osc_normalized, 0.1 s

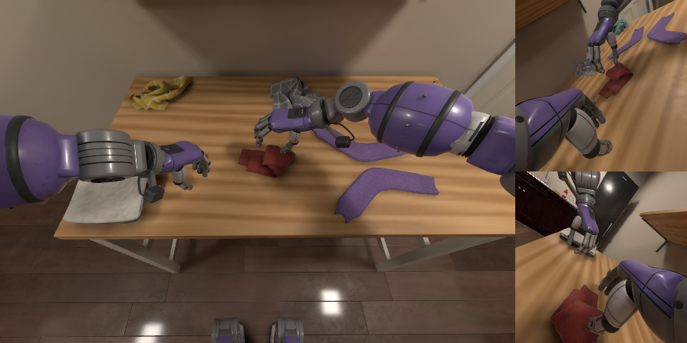R 519 -40 868, 6 29 -96, 19 94 29, 52, tips 15 14 125, 21 81 126, 4 80 126, -13 81 121. L 420 150 862, 1 -1 -100, -82 57 -1, 32, tips 15 -23 124, 21 -70 125, 4 -70 125, -13 -70 121. Base. Head 0 57. Camera 154 0 1307, 54 0 -84, 0 -100 0

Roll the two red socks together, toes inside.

[0.000, 0.003, -0.022, 0.000, 0.000, 0.000, -0.08, 0.000, 0.000, 0.000, 0.000, 0.000, 0.000, 0.000, 0.000, 0.000, 0.000, 0.000, 0.000, 0.000, 0.000, 0.000, 0.000, 0.000, 0.000, 0.34, 0.000, 0.000, 0.000, 0.000, 0.000, 0.000, 0.000, 0.000, 0.000, 0.000, 0.000, 0.000, 0.000, 0.000, 0.000, 0.000, 0.000]
